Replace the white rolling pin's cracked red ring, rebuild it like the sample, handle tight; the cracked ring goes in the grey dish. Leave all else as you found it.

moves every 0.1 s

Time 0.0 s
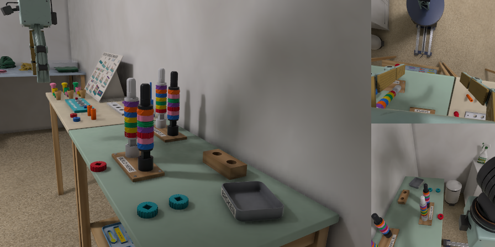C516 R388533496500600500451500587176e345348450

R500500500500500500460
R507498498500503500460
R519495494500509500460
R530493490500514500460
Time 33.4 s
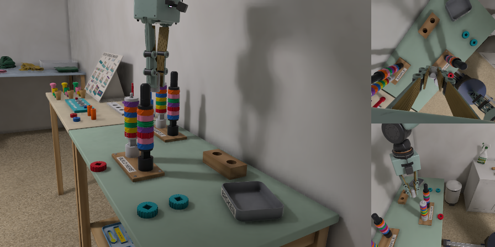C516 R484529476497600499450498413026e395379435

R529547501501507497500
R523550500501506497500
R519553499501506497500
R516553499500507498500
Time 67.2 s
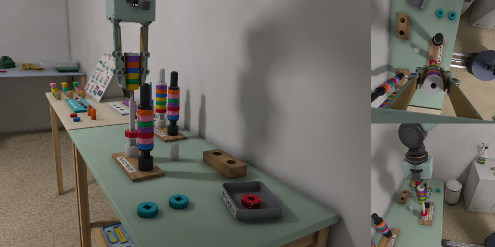C516 R465528475499600500413500450044e384368434

hold
R500507500
R500515500
R501521501
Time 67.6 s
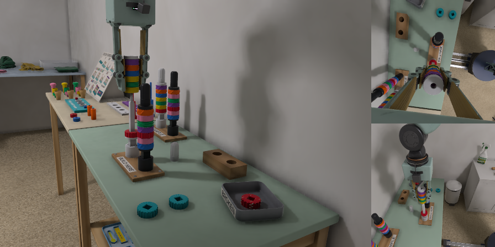C516 R465531475499600500413499450044e386369435

R501521501
R500523500500500499500
R499526500
R500528500
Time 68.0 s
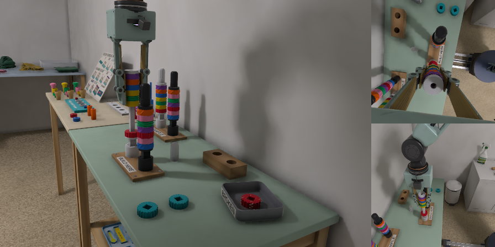C516 R465541476500600500413500450044e390375437

R500530500
R500526500
R500519500
R500514500
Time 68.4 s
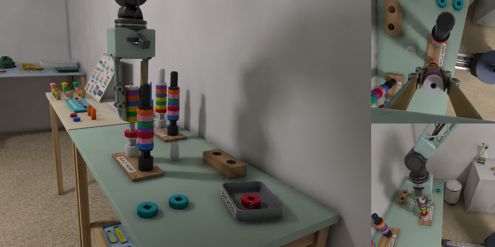C516 R465553475500600500413500450044e394381439

R500512500
R500510500
R500511500
R500511500
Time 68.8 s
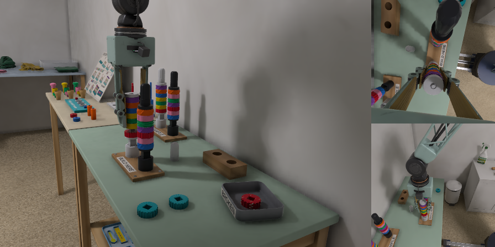C516 R465558475500600500413500450044e396384440

R500510500
R500505500
hold
hold
R500501500500500500523
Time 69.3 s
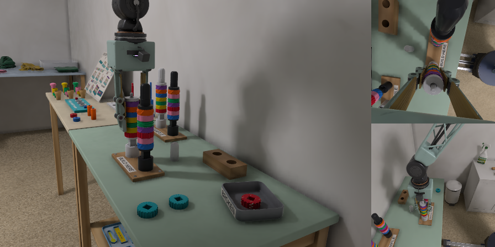C516 R465561475500600500413500450044e397386441

hold
hold
hold
hold
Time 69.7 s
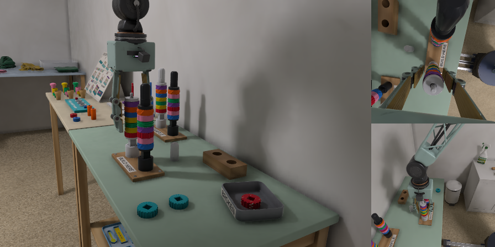C516 R465561475500600500413500450068e397386441

hold
R500493500
R501480500
R500465500
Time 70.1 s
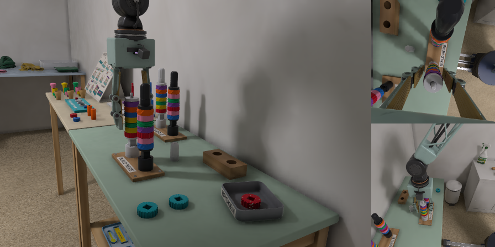C516 R465557475500600500413500450068e396383440

R500454500
R500449500
R501450500
R510456501500499501483
